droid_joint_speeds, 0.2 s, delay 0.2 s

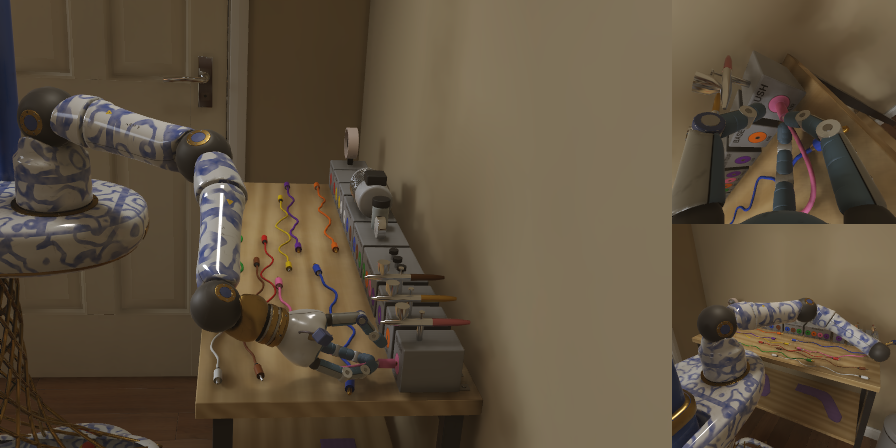R joints 25 90 -62 68 -33 -85 -115, 611 -449 42, 92 7 -39, -39 -1 -92, 17, tips 0 -32 146, 8 4 147, -7 5 147. Torso joints 528. Base. Camera 405 -1501 660, 13 93 -35, 99 -11 6

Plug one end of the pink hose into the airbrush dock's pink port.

[-0.01, -0.01, 0.00, 0.08, 0.00, -0.06, -0.04, 0.99, 0.000, 0.000, 0.000, -0.041, -0.015, -0.029, 0.008, -0.007, -0.009, 0.000, 0.002, 0.000, 0.00]
